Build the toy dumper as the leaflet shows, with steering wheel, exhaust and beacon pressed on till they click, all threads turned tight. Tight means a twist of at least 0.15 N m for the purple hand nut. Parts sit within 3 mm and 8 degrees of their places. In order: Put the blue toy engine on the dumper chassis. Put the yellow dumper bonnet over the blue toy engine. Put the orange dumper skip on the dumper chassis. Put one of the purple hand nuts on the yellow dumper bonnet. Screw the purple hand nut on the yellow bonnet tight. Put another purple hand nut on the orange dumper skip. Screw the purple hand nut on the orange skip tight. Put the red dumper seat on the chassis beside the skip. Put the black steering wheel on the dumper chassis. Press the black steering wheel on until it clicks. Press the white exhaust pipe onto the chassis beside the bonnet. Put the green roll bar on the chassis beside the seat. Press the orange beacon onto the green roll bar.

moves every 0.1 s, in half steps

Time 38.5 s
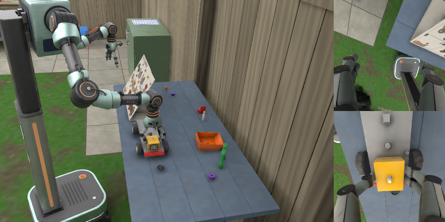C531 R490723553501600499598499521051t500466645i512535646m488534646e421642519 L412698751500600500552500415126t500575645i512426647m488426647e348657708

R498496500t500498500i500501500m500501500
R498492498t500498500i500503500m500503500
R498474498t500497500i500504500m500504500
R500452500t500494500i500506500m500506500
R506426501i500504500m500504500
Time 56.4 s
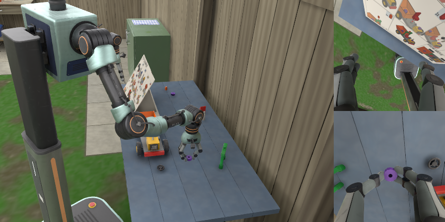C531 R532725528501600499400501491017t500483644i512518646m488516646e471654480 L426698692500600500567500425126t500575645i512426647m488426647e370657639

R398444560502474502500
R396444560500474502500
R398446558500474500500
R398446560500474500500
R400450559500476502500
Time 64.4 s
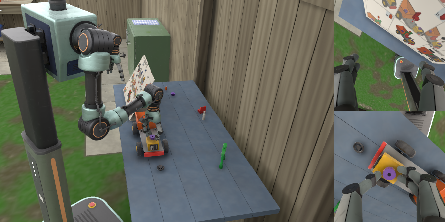C531 R490715552500600500418500557034t500474646i512525646m488525647e432666498 L426698692500600500566500425126t500575645i512426647m488426647e370657639

R500500500500382500500
R500502500500382500500
R498504500500380500500
R498504500500382500500
R498502500500414500500
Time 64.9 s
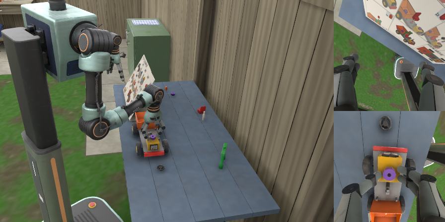C531 R490716553499600500408499460034t500474646i512525646m488525647e433667498 L426698692500600500566500425126t500575645i512426647m488426647e370657639

R500500498502458498500
hold
hold
hold
hold
R500498500498502500500t500507500i500495500m500494500
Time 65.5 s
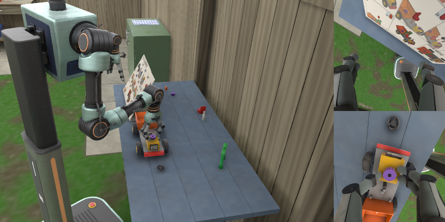C531 R490716552500600501412500452034t500474646i512525646m488525647e432666498 L426698692500600500566500425126t500575645i512426647m488426647e370657639

R500498500498504500500t500509500i500492500m500491500
Rt500506498i500496499m500495499
R500500498t500503500i500498500m500497500
Rt500501500i500496500m500495500
R500498498500508500500t500499500m500496500
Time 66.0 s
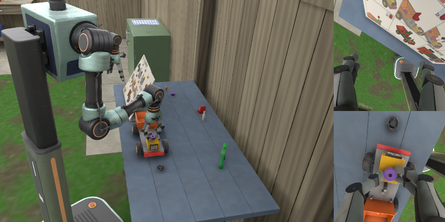C531 R490716553500600500412500453021t500481646i512520646m488519647e433667499 L426698692500600500566500425126t500575645i512426647m488426647e370657639

R498500498500548500500t500501500i500500501m500499500
R500500496500590500500t500510496i500495498m500494497
R500500496500614500500t500519493i500490496m500488495
R498500496500620500500t500523490i500486494m500484494
R498500496500620500500t500521491
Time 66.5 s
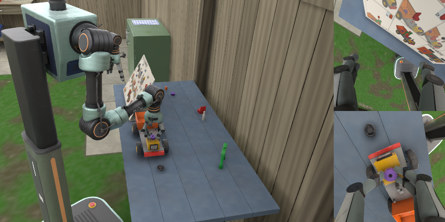C531 R490716552500600499403500524017t500483645i512517646m488517646e433667498 L426698693500600500566500425126t500575645i512426647m488426647e370657639

R496498496500622500500i500485495m500483494
R496498496500622500500
R496498498500620500500
R496498498500620500500
R496500498500622500500
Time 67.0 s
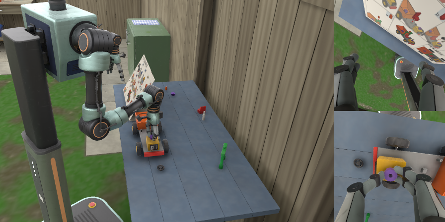C531 R490716552499600500473500596017t500483645i512517646m488517646e433666497 L426698692500600500566500425126t500575645i512426647m488426647e370657639

R496500498500622500500
R498498500498620500500
R498498500498620500500
R498500500500622498500
R498500500500620498500
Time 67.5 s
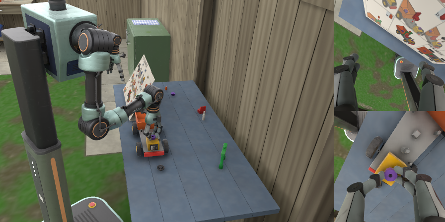C531 R489716552499600499563501578017t500483645i512517646m488517646e432666498 L426698692500600500566500425126t500575645i512426647m488426647e370657639

R498498500500622500500
R498500500500620500500
R498500500500622500500
R498498502500622500500
R500500502500618500500
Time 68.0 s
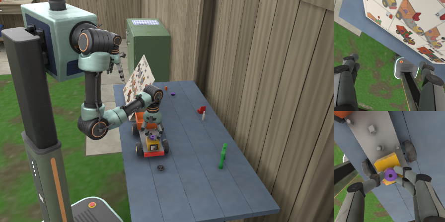C531 R489716552500600500596500472017t500483645i512517646m488517646e431666499 L426698692500600500566500425126t500575645i512426647m488426647e370657639

R500500500500620500500
R500498500500620500500
R500500500500620500500
R500500500500622500500
R500498498500620500500
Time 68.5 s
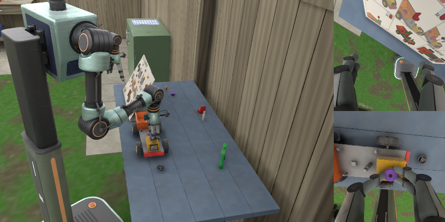C531 R490716553500600499523500403016t500483645i512517646m488517646e432667499 L426698692500600500566500425126t500575645i512426647m488426647e370657639

R500500498500620500500
R500500498500616498500
R500498498500582498500
R500498498500538500500
hold
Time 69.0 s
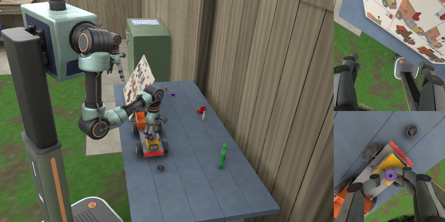C531 R490716553500600499447499415016t500483645i512517646m488517646e432667499 L426698692500600500566500425126t500575645i512426647m488426647e370657639

R500500498500500500500
Rt500517493i500487495m500486495
R498498498500498500500t500507497i500495498m500494498
R498498498500496500500t500499500i500501500m500501500
R498498498500490500500t500498500i500502500m500502500
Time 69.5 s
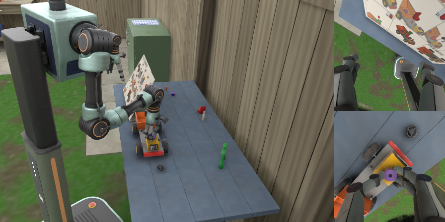C531 R490716553500600499448499415019t500482645i512518646m488518647e432667499 L426698692500600500567500425126t500575645i512426647m488426647e370657639

R496496498500482500500t500497500i500503500m500503500
R494494497502448500500t500497500i500504500m500504500
R496494498502410500500t500493500i500506500m500506500
R498494498500384500500
R498494498500376500500t500496500i500503500
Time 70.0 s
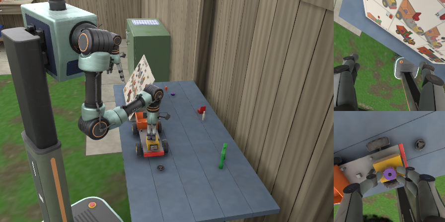C531 R489715552500600499502499400032t500475645i512524647m488524647e432667499 L426698692500600500566500425126t500575645i512426647m488426647e370657639

R498494500500376500500
R496498498500376500500
R496498498500374500500
R498500496502374500500
R498498496502374502500
